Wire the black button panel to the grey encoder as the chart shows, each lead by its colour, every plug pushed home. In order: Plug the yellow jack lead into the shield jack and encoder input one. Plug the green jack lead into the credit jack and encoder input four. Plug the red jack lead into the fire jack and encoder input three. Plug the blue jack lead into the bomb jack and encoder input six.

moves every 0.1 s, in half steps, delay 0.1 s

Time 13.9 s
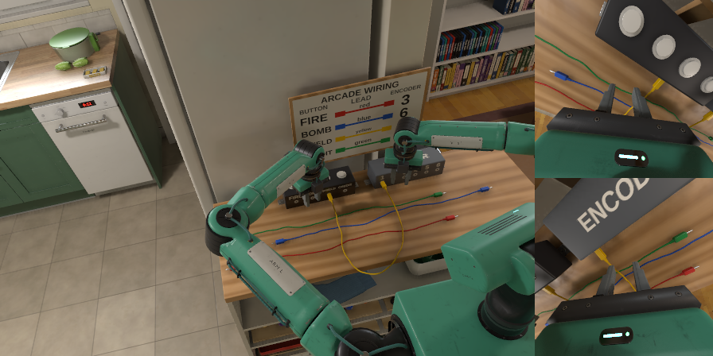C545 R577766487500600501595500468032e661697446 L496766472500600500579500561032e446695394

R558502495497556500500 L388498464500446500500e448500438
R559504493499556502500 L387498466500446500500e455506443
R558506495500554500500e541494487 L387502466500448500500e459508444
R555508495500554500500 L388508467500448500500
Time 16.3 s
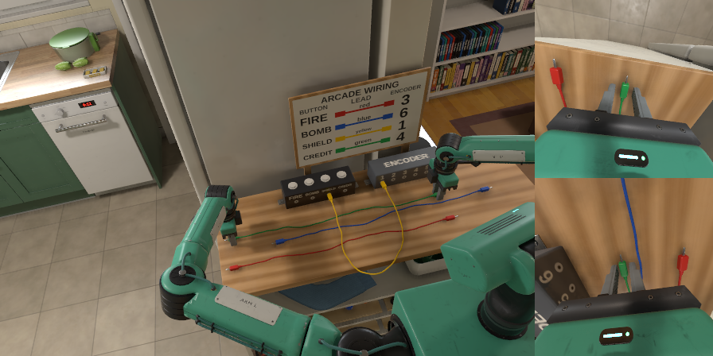C545 R608784484500600500516500401021e685702439 L434784455500600499483501599032e426704365

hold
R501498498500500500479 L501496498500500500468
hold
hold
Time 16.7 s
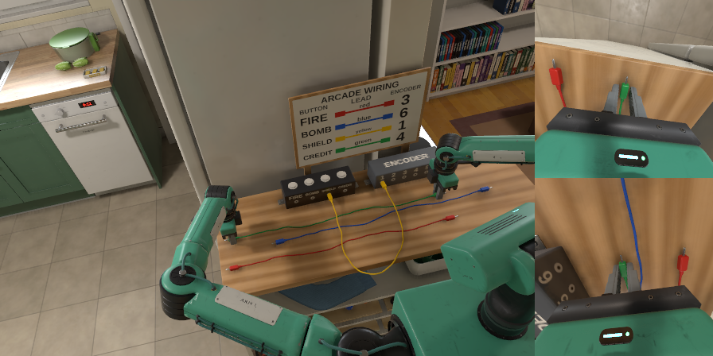C545 R607784485500600500516500401012e685702439 L434784455500600499483501599012e426704365

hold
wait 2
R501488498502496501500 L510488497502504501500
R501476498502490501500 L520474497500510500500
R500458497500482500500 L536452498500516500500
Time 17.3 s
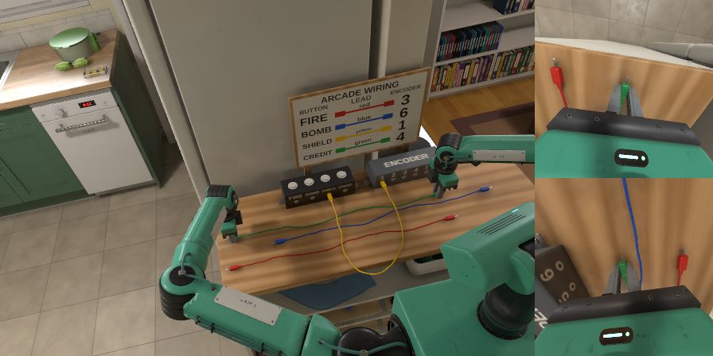C545 R607782485500600500520500402012e685701439 L436782455500600500487500599012e426703364

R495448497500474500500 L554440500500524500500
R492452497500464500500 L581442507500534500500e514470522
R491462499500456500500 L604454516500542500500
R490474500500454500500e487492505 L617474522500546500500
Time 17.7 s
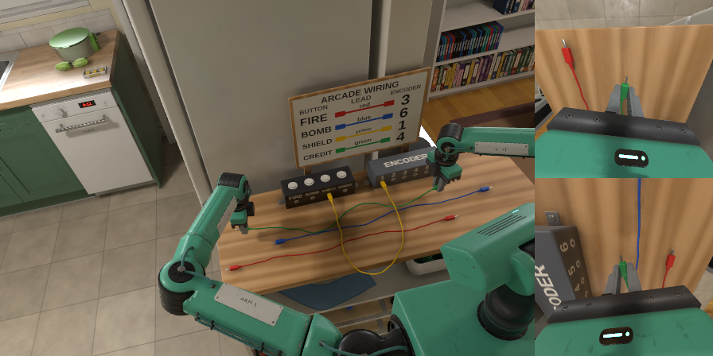C545 R606772484500600500544500410013e685698438 L452770456499600500511500599012e428698368

R489482502500452500500e483492507 L625490525498548499500
R486488502500450500500 L623498527498546499500
R487490501500452500500 L623498527500544500500
R487494501500452500500 L625498525500546500500
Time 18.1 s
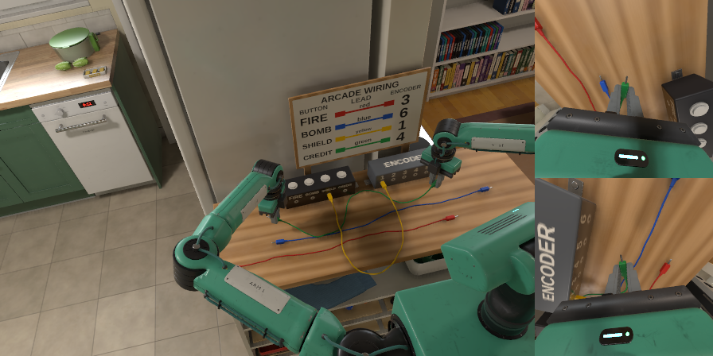C545 R602770485500600500574500432012e682697439 L478769462499600499545501590012e436696381

R489498502500452500500 L625498525501546498500e555494571
R486500502502450501500 L623498527501546498500
R486500502502452501500 L622498526500546500500
R487502505501452498500 L622498526500544500500
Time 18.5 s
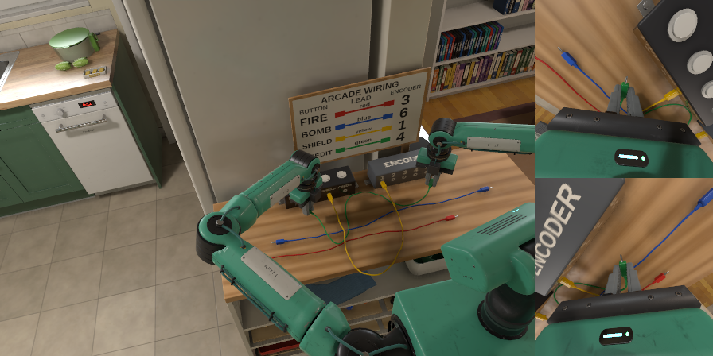C545 R599770486500600500593500463012e680698441 L504769468499600499573501569012e448695396

R487506508501452498500e477504511 L623498527501546498500e581504573
R486510512500452500500 L617502529501546498500e581506565
R487514515500454500500 L607508532501546498500e582514561
R490520520502460501500 L568524536500542500500
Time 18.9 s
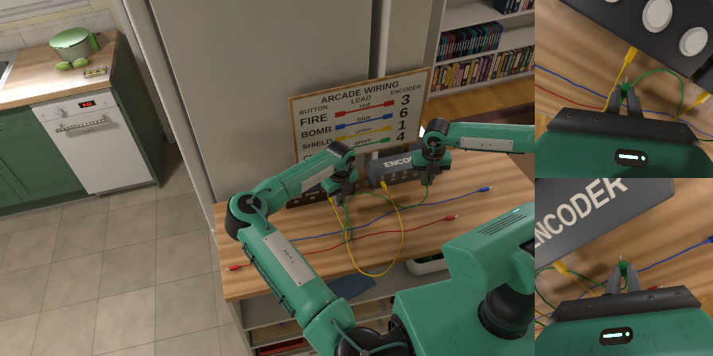C545 R597772489500600500600500498012e676700443 L530771474500600499592500540012e465696410

R490524525502466501500 L530534541500538500500
R492522521500478500500 L504532532503528500500
R494516515501486498500 L497520522503516500500
R498506506 L497508508500508500500
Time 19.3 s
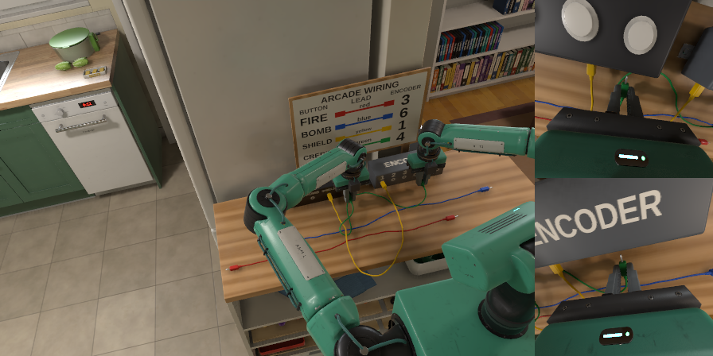C545 R595777494500600500598500518012e672703444 L534777482500600500598500519012e472701415

hold
L500498497
hold
hold
hold
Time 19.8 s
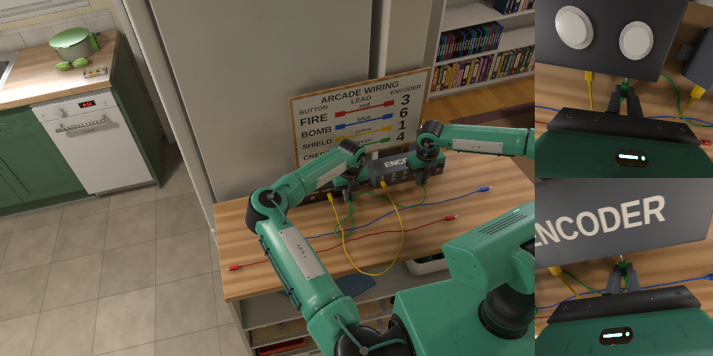C545 R595778494500600500598500518012e672703444 L533778482500600499598500518012e472702415

R497498498 L498498496
hold
L497498498
hold
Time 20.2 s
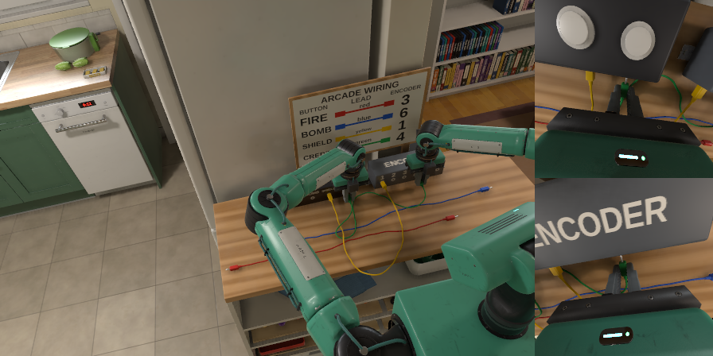C545 R595778494500600500598500518012e672703444 L533778482500600499598500518012e472702415

hold
hold
R500498497497500500500 L501498496498500499500
R499498494491500499500 L501498496490500497500
R498498496491500499500 L500498497487500498500
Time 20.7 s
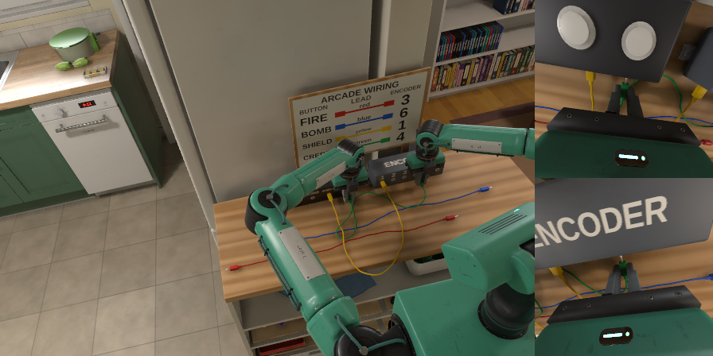C545 R595778494500600497598500518012e671704445 L533777482501600496598500518012e473702415

R498500503 L499500502
R497498508498500499500 L498498506
R497496508 L498498506
R498496506 L497498508
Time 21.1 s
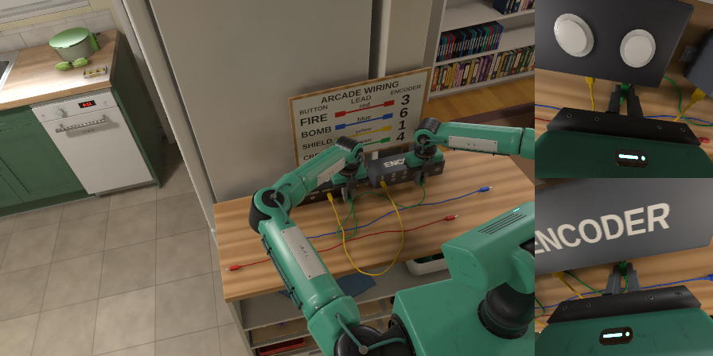C545 R594778496501600495598500518012e669704445 L533778483501600493598500518012e475703416

R500498507 L497498508
R499498509 L499498509
R497498508 L499498509
R497498510 L497498510
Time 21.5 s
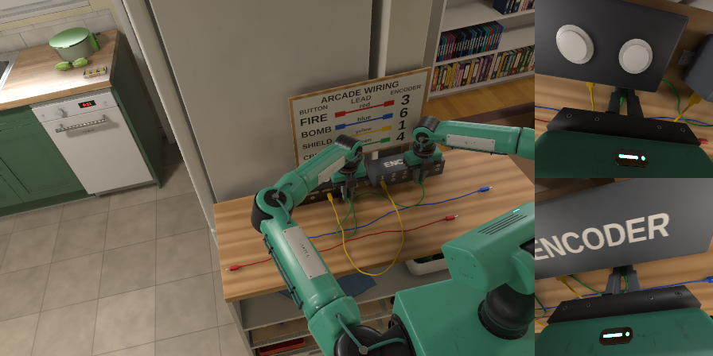C545 R594778497501600494598500518012e667705446 L532777485501600493598501518012e476704417

R496498512 L497500510
R498498513502500501500 L496500512
R499498512 L496500512
R498498513 L498500513
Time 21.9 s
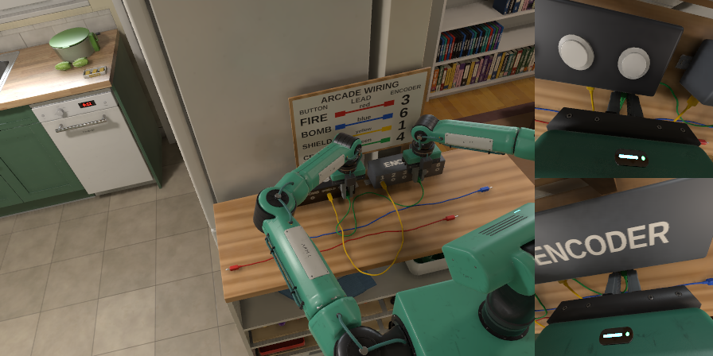C545 R594778499501600494598500518012e666706446 L532777487501600492598501518012e477705418

R497498518 L496500517
R496498519 L496500519
R497498518
R497498510
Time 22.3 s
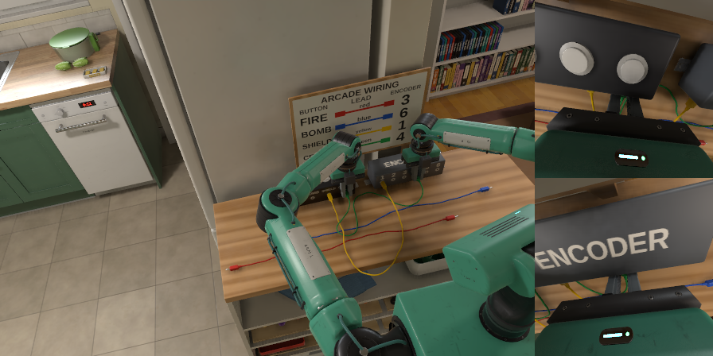C545 R593778500501600493598500518012e664706447 L532777488501600491598501518012e479705418

R498498506 L498500506
R499498502 L499500502
R500498497 L501500496
R501498496 L502500494
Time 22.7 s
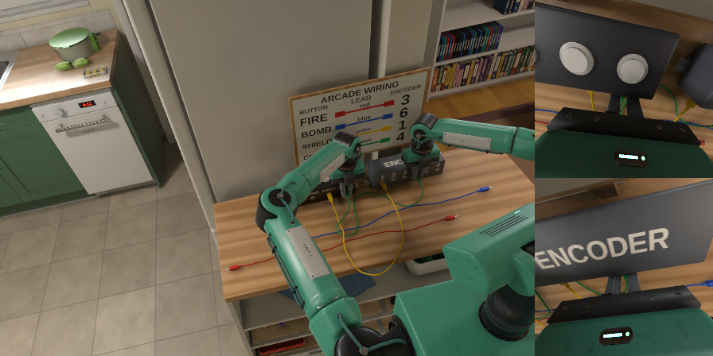C545 R593778500501600494598500518012e665706447 L532777488501600492598501518012e478705418

R501498496
L501500496
R500498500 L500500500
hold
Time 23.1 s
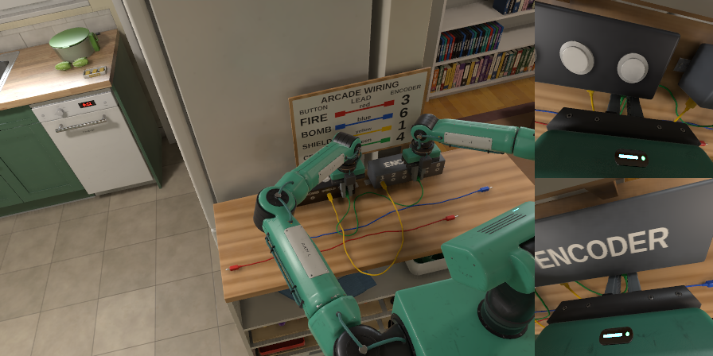C545 R593778500501600495598500518012e666706446 L532777488501600493598501518012e477704418

hold
R500498500500500500520 L500500500501500498520
hold
hold
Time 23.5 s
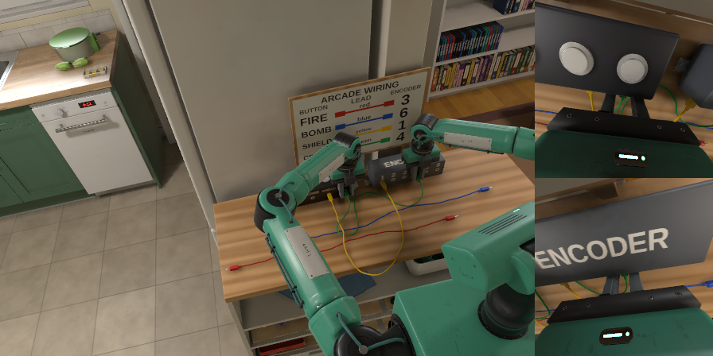C545 R594778501501600494598500518032e666706446 L532778488501600493598500518032e477705418

hold
hold
R500490493503502500500 L501486491502498501500
R502480487504504501500 L502474484504494501500
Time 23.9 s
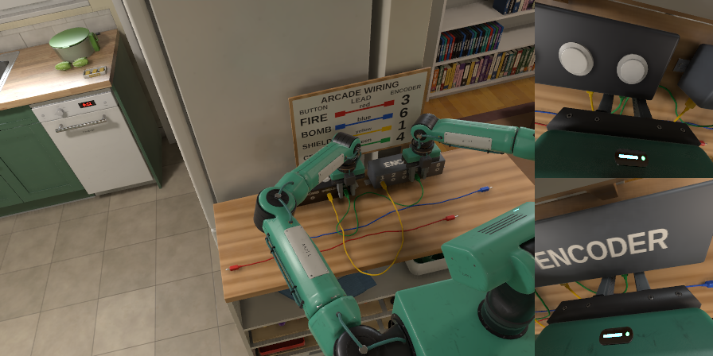C545 R594777500501600495598500518032e666705446 L532777488501600493598500519032e477704417

R504462473504510501500 L496456468508486503500
R508448461504520501500e528466488 L485442452510478503500e458456473
R514452453504532501500 L453450439507468500500e434458455
R516466450504542501500 L413472433503456500500e415474440
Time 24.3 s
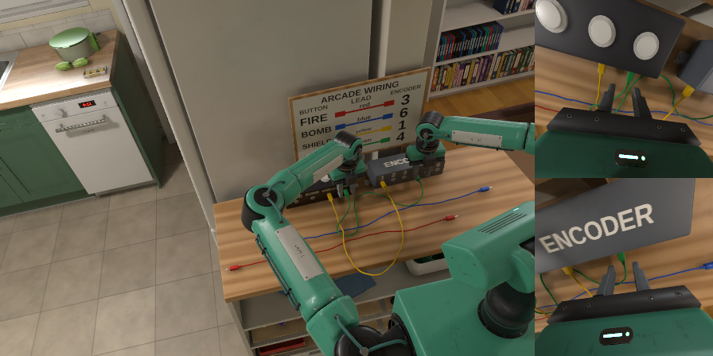C545 R596769493500600499600500503032e673699443 L528767479500600500594500534032e466695410

R518482451503548500500 L391492432500452500500e410488430
R519492457500548500500 L386498433500450500500
R519498460498548499500 L387500434500452500500
R522500459498550499500 L387500434497452500500
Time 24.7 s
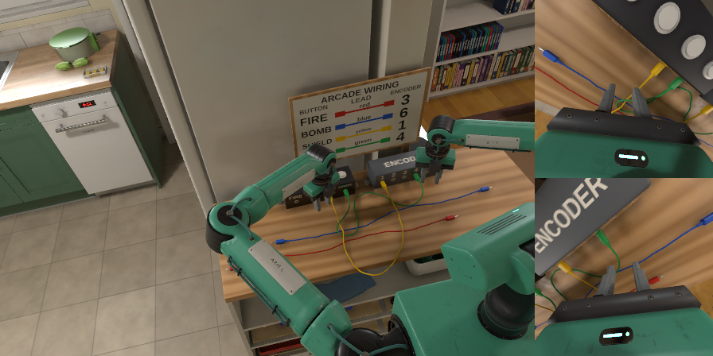C545 R599767484500600500595500468032e681696440 L504766465500600501576499565032e446693393

R522502459500550500500 L386498433497452500500e431500414
R520504458499548502500 L388498433500452500500
R520506458499550502500 L388502433500450500500
R520508458500550500500e522492486 L389506435497452500500
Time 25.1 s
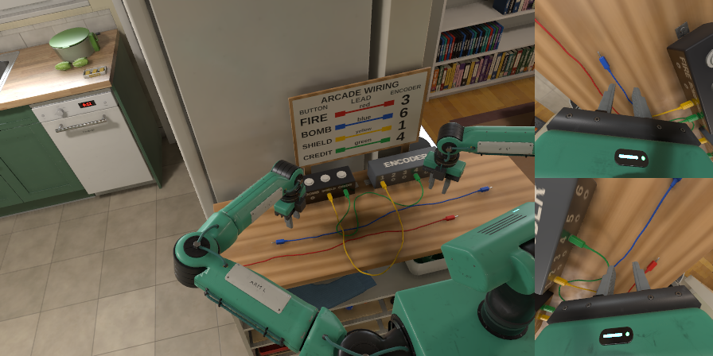C545 R604768475500600500576500435032e688695436 L480766451500600501547499588032e431695373

R522510459500548500500 L387510434497452500500
R519510460500548500500 L392512435500452500500
R522514459497548500500 L392516435500452500500e467524408
R521516461497548500500 L393518436499454502500e476520417
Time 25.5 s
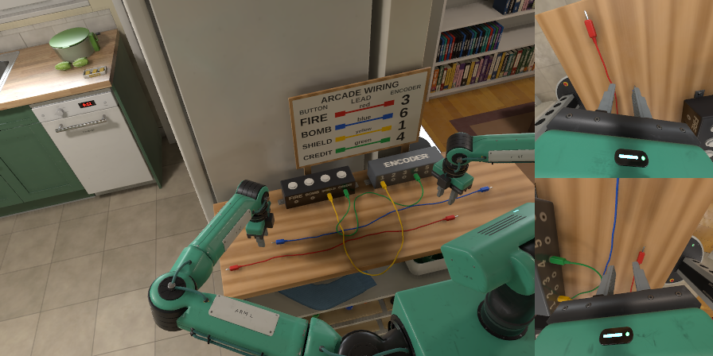C545 R608770466500600500548500412032e693694433 L456769437501600500513500599032e422700351

R519516467500542500500 L403518443499458502500
R515514472500534500500 L420516450500464500500
R512510479500524500500 L442512464500474500500
R508506486500514500500 L466506478499486502500
